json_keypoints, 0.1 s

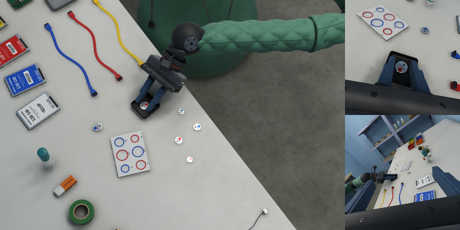R 683 -581 236, 63 76 -14, 69 -63 -36, 110. L 805 -122 22, 65 -51 -56, -62 -78 0, 28. Camera 1473 16 1422, -41 -4 -91, -6 100 -1
{"right": {"points": [607.6, -672.2, 252.8, 638.4, -539.4, 259.1, 727.9, -621.7, 212.8]}, "left": {"points": [727.2, -60.0, 89.4, 789.9, -140.6, 22.0, 819.8, -102.8, 21.8]}}

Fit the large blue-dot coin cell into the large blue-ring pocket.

{"right": {"points": [607.4, -672.2, 252.9, 638.3, -539.4, 259.0, 727.8, -621.7, 212.9]}, "left": {"points": [727.3, -60.3, 97.6, 787.0, -144.9, 30.3, 823.1, -99.2, 30.1]}}
